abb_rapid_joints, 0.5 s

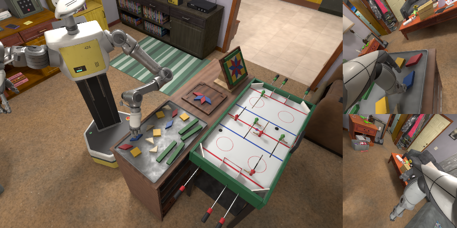R joints 90 115 -55 134 -85 89 -113, 376 -369 437, -1 0 -100, 91 -42 0, 104, tips 9 -10 133, 25 112 135, 7 113 135, -11 113 131. L joints 30 41 -51 126 24 -78 46, 549 116 69, 0 0 -100, -90 43 0, 24, tips 14 -23 134, 17 -79 136, 7 -47 80, -11 -44 72. Torso joints 747. Base. Camera 1293 -21 1129, -56 30 -77, 46 89 0
T_ROB_R: MoveAbsJ [90.3,115.1,-54.5,134.1,-85.1,89.4,-112.6], vmax, fine, tool0;
T_ROB_R: g_MoveTo 103.7;
T_ROB_R: Set_thumb [8.8,-10.0,133.1];
T_ROB_R: Set_index [24.9,112.3,134.9];
T_ROB_R: Set_middle [6.5,112.7,135.3];
T_ROB_R: Set_ring [-11.4,113.1,131.3];
T_ROB_L: MoveAbsJ [29.9,41.1,-50.9,125.8,24.1,-77.6,46.2], vmax, fine, tool0;
T_ROB_L: g_MoveTo 24.0;
T_ROB_L: Set_thumb [14.1,-23.1,134.0];
T_ROB_L: Set_index [16.6,-79.3,135.8];
T_ROB_L: Set_middle [7.1,-47.2,80.4];
T_ROB_L: Set_ring [-10.7,-43.6,71.6];
Set_torso [746.5];
Set_base [0.0,0.0,0.0];

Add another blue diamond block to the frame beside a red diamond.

T_ROB_L: MoveAbsJ [28.2,40.7,-51.9,124.1,22.1,-74.0,44.5], vmax, fine, tool0;
T_ROB_L: g_MoveTo 24.1;
T_ROB_L: Set_thumb [14.0,-23.6,134.0];
T_ROB_L: Set_index [16.6,-79.2,135.8];
T_ROB_L: Set_middle [7.1,-47.4,79.7];
T_ROB_L: Set_ring [-10.8,-43.8,70.8];
Set_base [0.0,-0.1,0.0];
